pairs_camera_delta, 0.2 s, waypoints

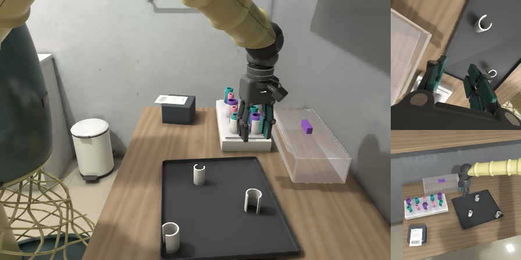R 152 1 799, 0 88 47, -97 12 -23, 49. Base. Camera 526, 0 -88 -47

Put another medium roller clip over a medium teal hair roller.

position x=-5 y=+26 z=-48 rotation rx=+0.0 ry=+7.1 rz=+3.7 | base forward=+0 left=+0 turn_left=+0.0
